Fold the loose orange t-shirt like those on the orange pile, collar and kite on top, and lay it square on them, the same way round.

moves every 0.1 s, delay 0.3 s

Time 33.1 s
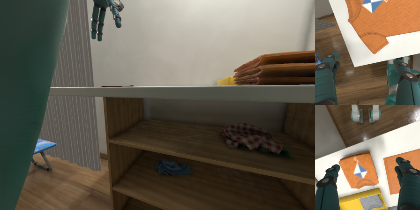C509 R554448299500600500420500560126t500425646i512574647m488574647e598418246 L454447355499600499581500441126t500575645i512426647m488426647e412416300 E536508

hold
R500499500 L500499500
R500495499e501502504 L500495499e497499503
R499490499e501502507 L499490499e496496505
R499486500e500497507 L499486500e496492504
R500482500e499492505 L500483500e497487504
R500479500e498488503 L500478500e498483503
R500476500e496484502 L500476500e499481502
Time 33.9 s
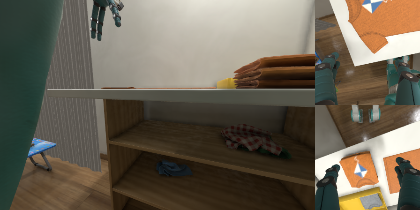C509 R554448299500600500420500560126t500425646i512574647m488574647e598420248 L454447355499600500581500441126t500575645i512426647m488426647e411417301 E536508

R500472500e494479499 L500473500e501479501
R500475500501500500500e495477497 L500475500501500500500e500479500
R500478500e496479497 L500478500e500480500
R500479500e496479497 L500479500e501481500
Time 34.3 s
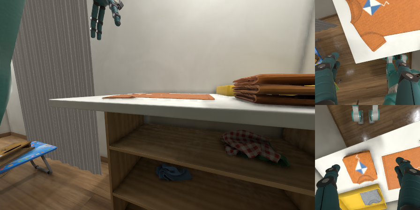C509 R553447299500600500420500560126t500425646i512574647m488574647e597424249 L454446355499600499581500441126t500575645i512426647m488426647e410418303 E536508

R500481500e496480497 L500480500e501481500
R500482500e497481498 L500481500e500482499
R500481500e497481498 L500481500e500481499
R500479500e496479497 L500480500e500480499
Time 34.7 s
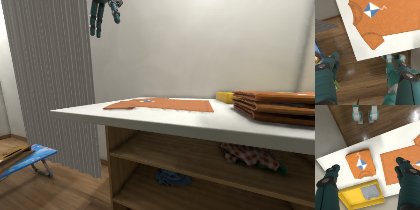C509 R553445299500600501420499560126t500425646i512574647m488574647e594423247 L454444354499600500581501441126t500575645i512426647m488426647e411418302 E536508

R500480499500500499500e497479497 L500480500500500499500e500479499
R499479499e497478497 L500478499e500478498
R499479500e497479498 L500479499e500477498
R500478500e497479497 L500479500e501477497
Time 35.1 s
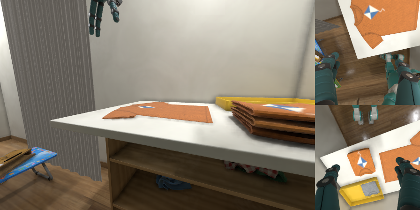C509 R553445298500600501420499560126t500425646i512574647m488574647e593422246 L453444354499600500581501441126t500575645i512426647m488426647e411418302 E536508

R500477500e496478496 L500477500e502477497
R500478500e497479497 L500478499e501477497
R499479499501500500500e497480497 L500479499501500500500e500476496
R499479499e496479496 L500479500e500476495
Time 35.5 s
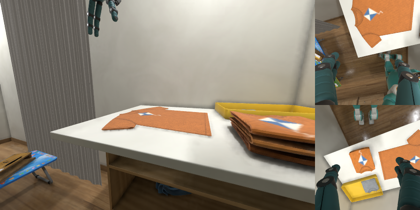C509 R552445297501600501420500560126t500425646i512574647m488574647e590422244 L453444353500600500581500441126t500575645i512426647m488426647e410418300 E536508

R500479500e495479496 L500478500e501475495
R500480500e495479496 L499479499e501474495
R500480499e494479496 L500480499e501474494
R500480499e493480495 L500480500e502473493
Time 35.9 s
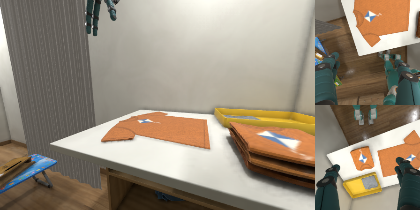C509 R551445296501600502420499560126t500425646i512574647m488574647e588423241 L452444351500600501581500441126t500575645i512426647m488426647e410417297 E536508

R499480500e492479495 L500480500e503472492
R499481500e491480494 L500480500e504472492
R500482501e490482494 L500482500e505472492
R501486501e488483493 L501487501e507473492
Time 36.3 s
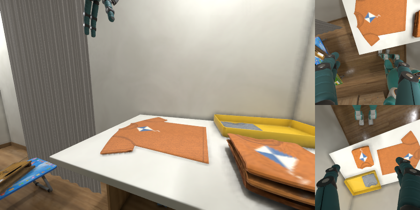C509 R550447294501600502420499560126t500425646i512574647m488574647e584425238 L451446350500600501581500441126t500575645i512426647m488426647e410416293 E536508

R502492502499500500500e489486492 L502492502499500500500e508478493
R502498503e491493496 L502496503e509487497
R502502503499500501500e497500500 L502501504499500501500e506496501
R501503502 L502502502
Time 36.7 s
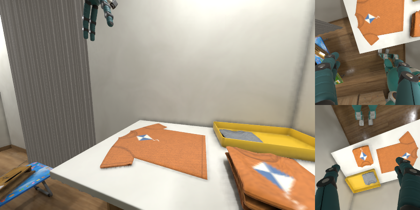C509 R549451293501600502420499560126t500425646i512574647m488574647e579429234 L450451349500600501581500441126t500575645i512426647m488426647e412416289 E536508

L500499500
R499496499
hold
E499501
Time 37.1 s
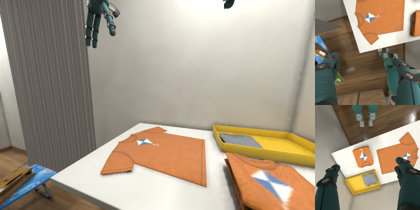C509 R550457294499600500420500560126t500425646i512574647m488574647e577432234 L451456350499600499581500441126t500575645i512426647m488426647e415418289 E536508

R500499500 E491516
E475544
E456577
E441602
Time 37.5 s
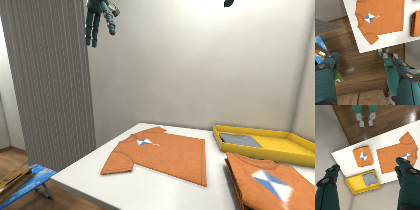C509 R550456294500600500420500560126t500425646i512574647m488574647e577432234 L451455350499600499581500441126t500575645i512426647m488426647e415418289 E536508

E437610
L500499500 E443599
E460570
hold
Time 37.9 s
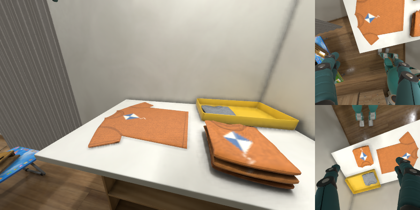C524 R539450301500600500412500547126t500425646i512574647m488574647e575426245 L432449341499600499589500454126t500575645i512426647m488426647e406411275 E527524

hold
hold
hold
hold
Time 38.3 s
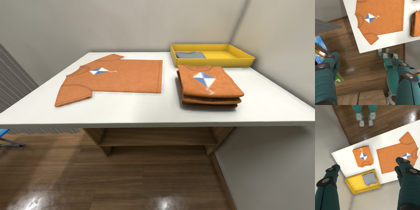C545 R523442310500600500404500528126t500425646i512574647m488574647e570418262 L411441327500600499596500473126t500575645i512426647m488426647e399403257 E516544

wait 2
B500502501
B500506504
B501511507
B501516511
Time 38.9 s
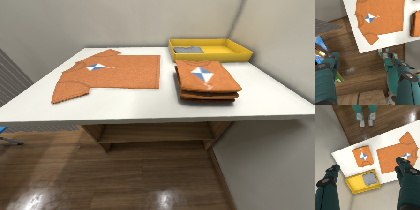C546 R523442310500600500404500527126t500425646i512574647m488574647e569417263 L410441327499600499597500474126t500575645i512426647m488426647e398403256 E515545

B501522514
B501526517
B502530520
B502532522
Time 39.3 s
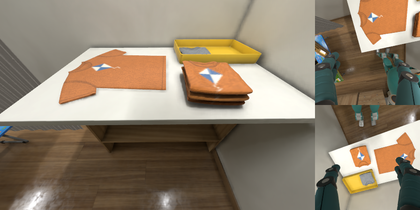C546 R523442310500600500404499527126t500425646i512574647m488574647e571417262 L410440327499600499597500474126t500575645i512426647m488426647e400403256 E515545

B502534522
B501536523
B501536523
B502535523
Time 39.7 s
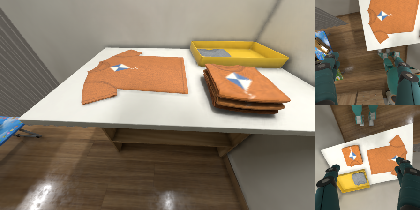C546 R523442310500600500404500527126t500425646i512574647m488574647e571417262 L410440327500600499597500474126t500575645i512426647m488426647e401403256 E515545

B502533522
B501531521
B501527518
B501523515
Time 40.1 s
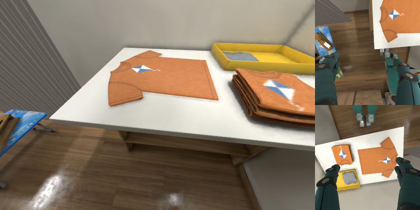C546 R523441310500600500404500527126t500425646i512574647m488574647e572417262 L410441327500600499597500474126t500575645i512426647m488426647e401403256 E515545

B501519513
B501514510
B501508505
hold
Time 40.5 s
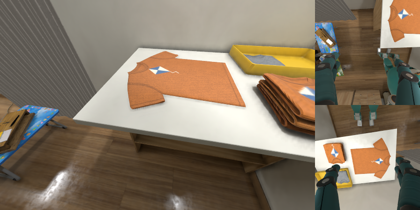C546 R523441310500600500404500527126t500425646i512574647m488574647e571417262 L410441327500600499597500474126t500575645i512426647m488426647e400403256 E515545

hold
hold
hold
hold
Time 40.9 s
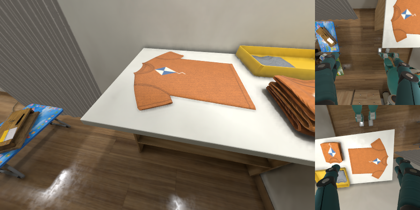C546 R523442310500600500404500527126t500425646i512574647m488574647e569417263 L410441327500600499597500474126t500575645i512426647m488426647e398403256 E515545

E497497
E481480
E457457
E441440
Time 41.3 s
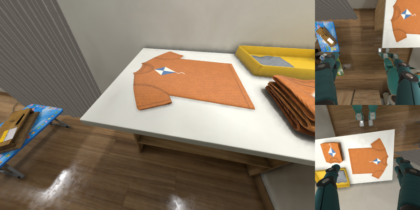C546 R523441310500600500404500527126t500425646i512574647m488574647e569417263 L410440327500600499597500474126t500575645i512426647m488426647e398403256 E515545

E445445
hold
hold
hold
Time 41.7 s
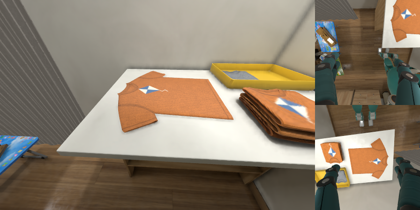C535 R508445311500600500400500510126t500425646i512574647m488574647e562421272 L394444307500600499600500491126t500575645i512426647m488426647e395407236 E505535

hold
hold
hold
hold
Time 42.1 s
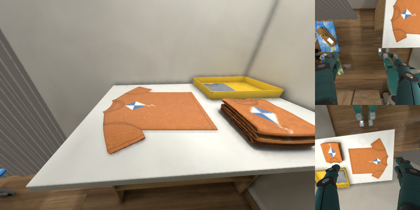C530 R501447311500600500400500501126t500425646i512574647m488574647e558423277 L388446297500600499600500500126t500575645i512426647m488426647e395409226 E500530

hold
L499499499500499500500
L498499498501498500500
L497498497501497500500
L495497496501495499500
L494496495502494499500
L493495494502493499500
L492495492503491499500
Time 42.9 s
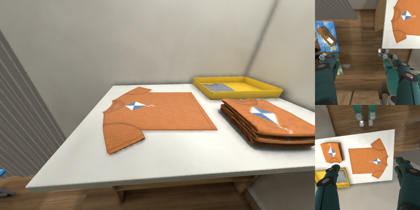C530 R501447311500600500400500501126t500425646i512574647m488574647e558423277 L387446297500600500600500503126t500575645i512426647m488426647e394409225 E500530

L490495491503489498500
L490495490503488497500
L489496490503487497500e494501486
L489496490503487497500
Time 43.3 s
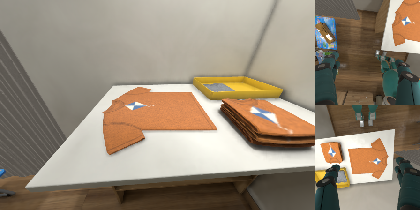C530 R501447311500600500400500501126t500425646i512574647m488574647e558423277 L384444294501600503599498514126t500575645i512426647m488426647e392409221 E500530

L489497489503486496500
L488499488503485495500
L488500489503484494500
L489501490503483494500
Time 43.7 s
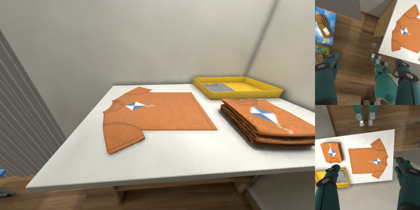C530 R501447311500600500400500501126t500425646i512574647m488574647e558423277 L380442290505599509594493532126t500575645i512426647m488426647e388411216 E500530

L490503490502483493500
L492504491502483492500
L493506493501483491500e487515490
L495507496501484490500e486517492
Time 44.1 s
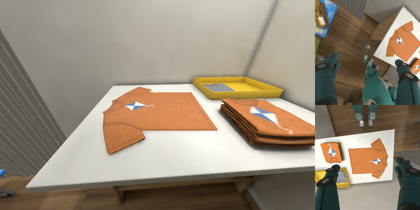C530 R501447311500600500400500501126t500425646i512574647m488574647e558423277 L375442285510598516583483554126t500575645i512426647m488426647e383415209 E500530

L497509498500484490500e486518494
L499509500500484490500e487518496
L502511502499485490500e488518499
L506510505498486489500e488518502
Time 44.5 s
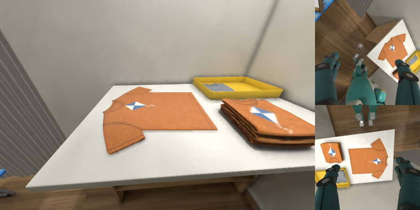C530 R501447311500600500400500501126t500425646i512574647m488574647e558423277 L372444282518596522563472572126t500575645i512426647m488426647e377421204 E500530

L510508507497486489500e488518505
L512509509496487490500e490518507
L515509511496488490500e491517511
L519506513495488490500e493516513
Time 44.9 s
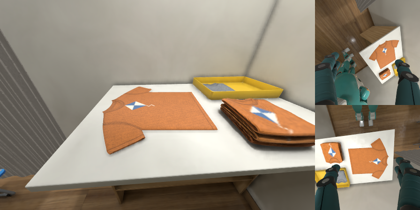C530 R501447311500600500400500501126t500425646i512574647m488574647e558423277 L373448283528592526539464585126t500575645i512426647m488426647e371429203 E500530

L523503513495489491500e494513515
L525502513494490492500
L527498514495491493500
L529499514494491494500e500505520
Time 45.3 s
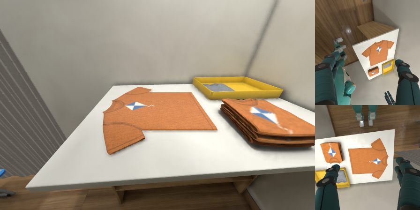C530 R501447311500600500400500501126t500425646i512574647m488574647e558423277 L380451288536589527517466592126t500575645i512426647m488426647e368436208 E500530

L532496513494491495500e501502520
L536492512494491497500e503500522
L535491510494492498500e505497521
L534490508495492499500e507492519
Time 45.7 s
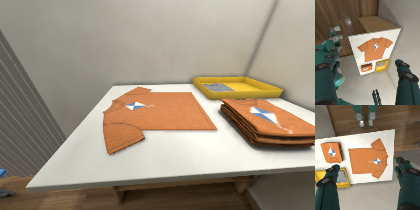C530 R501447311500600500400500501126t500425646i512574647m488574647e558423277 L392452294542587525500473596126t500575645i512426647m488426647e366440216 E500530

L534488506495492500500e508491518
L534487504496491500500e509489517
L534488503497491501500e510487516
L534488503497492503500e513485517
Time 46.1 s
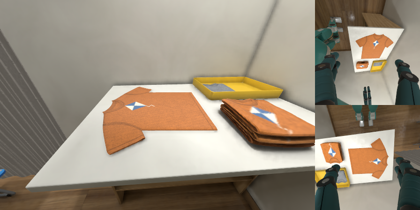C530 R501448311500600500400500501126t500425646i512574647m488574647e558423277 L407448299541588522487482597126t500575645i512426647m488426647e368438225 E500530

L536492506497492504500e516482519
L539501513496493506500e520482523
L539511522496495508500e523481529
L533525529496499509500e525487532
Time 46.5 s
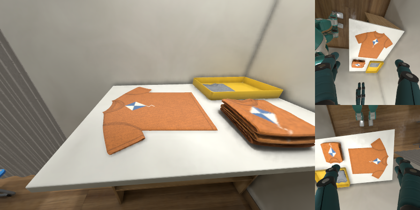C530 R501447310500600501400500501126t500425646i512574647m488574647e558423277 L422442300536591523474486596126t500575645i512426647m488426647e373433233 E500530

L527537533496503509500e524496534
L522541532496506508500e522502532
L519544529496507508500e522504530
L516547525496507508500
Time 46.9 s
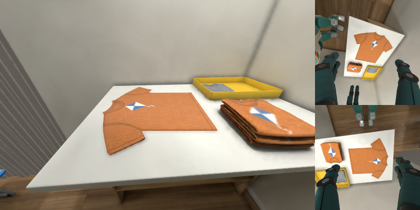C530 R501448311500600500400500501126t500425646i512574647m488574647e558423277 L438448309523595519469489594126t500575645i512426647m488426647e383425245 E500530

L514547522497507507500
L512545519497507506500
L510542515497507505500
L509538512497507504500
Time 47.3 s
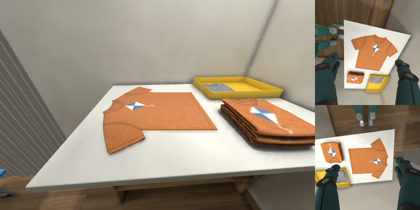C530 R501447311500600500400500501126t500425646i512574647m488574647e558423277 L446467321512599510480492598126t500575645i512426647m488426647e393427259 E500530

L508534509497506504500e513509514
L507529507498505504500
L506524505498505503500
L504519503499504502500
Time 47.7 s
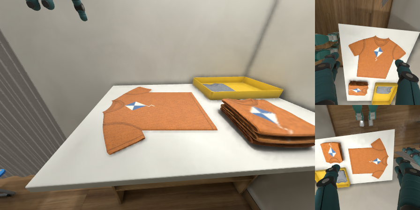C530 R501447311500600500400500501126t500425646i512574647m488574647e558423277 L451486328505600504491497600126t500575645i512426647m488426647e399434269 E500530

L503514503499502501500
L502509502
L501504500500501500500
L500501499
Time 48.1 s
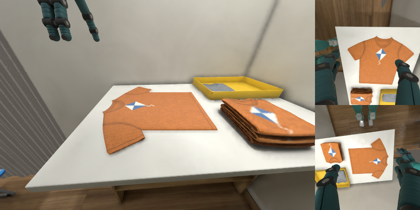C530 R501447311500600500400500501126t500425646i512574647m488574647e558423277 L453497330501600501498499600126t500575645i512426647m488426647e404437273 E500530

hold
hold
Rt500501500i500499500m500499500 Lt500499500i500501500m500501500
R504502502500498500500t500502501i500498501m500498501 L500502501t500497501i500502501m500502501
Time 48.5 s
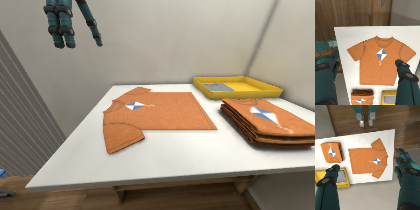C530 R501447311500600500400500501126t500425646i512574647m488574647e558423277 L454499330500600500500500600126t500575645i512426647m488426647e404438274 E500530

R508504503500496500500t500508503i500494502m500494502e509499499 L500503501t500492503i500506502m500506502
R513506505500493500500t500503500i500499500m500499500e514497498 L501506501t500497500i500501500m500501500
R517508506500490500500t500508502i500494502m500494502e518497497 L501507501t500492502i500506502m500506502
R522514508500487500500t500498498i500500499m500500499e523498498 L501511501t500501498i500500499m500500499
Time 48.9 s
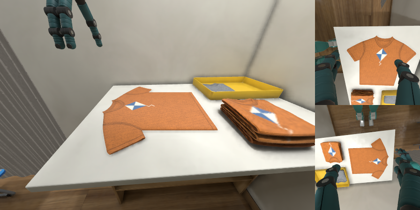C530 R502448311500600500400500499126t500426646i512572647m488572647e559423277 L454500331500600500500500600126t500573646i512427647m488427647e404438274 E500530

R525516510500485500500t500501499i500498499m500498499e525497496 L501512503t500499499i500502499m500502499
R527519511500484500500t500500498e525499496 L501515502t500500498i500501498m500501498
R527519511500483500500t500503499i500498499m500498499e525503497 L501512503t500497499i500502499m500502499
R526522510500483500500t500503499i500497499m500497499e523510501 L501514502t500497499i500504499m500504499
